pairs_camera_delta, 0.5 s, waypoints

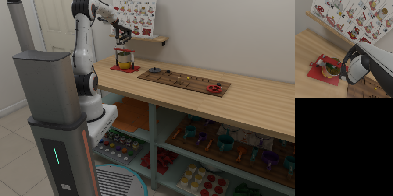R -184 -409 1672, 5 87 49, 61 -42 67, 4, tips 24 48 155, 26 84 156, 9 64 89, -14 61 80, -31 59 72. Base. Camera 1495, -3 -88 -48

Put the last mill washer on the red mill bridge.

position x=-69 y=-15 z=+62 rotation rx=+0.3 ry=+2.3 rz=+1.3 grip=-4 thumb thumb_x=+1 thumb_y=+4 thumb_z=-2 index index_x=+1 index_y=-4 index_z=-2 middle middle_x=+0 middle_y=+0 middle_z=+0 ring ring_x=+0 ring_y=+0 ring_z=+0 little little_x=+1 little_y=+0 little_z=+0 | base forward=+0 left=+0 turn_left=+0.0
